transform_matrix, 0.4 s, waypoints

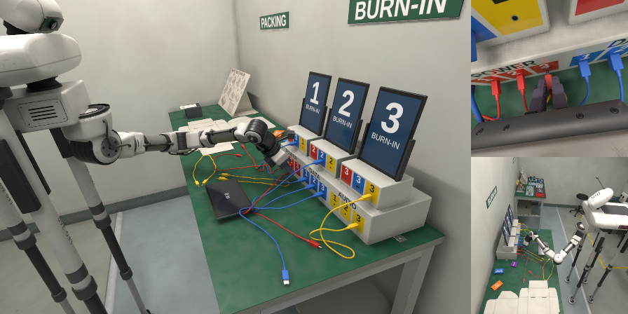R 851 -24 47, 56 0 -83, 0 -100 0, 11. Base. Camera 457 -784 546, 22 87 -45, 95 -29 -10
matrix: 0.827 0.004 0.562 0.851 0.006 -1.000 -0.002 -0.024 0.562 0.005 -0.827 0.047; gripper: 0.011
base: 0.000 0.000 0.000

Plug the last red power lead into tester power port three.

matrix: 0.826 0.003 0.563 0.862 0.005 -1.000 -0.002 -0.024 0.563 0.005 -0.826 0.047; gripper: 0.000
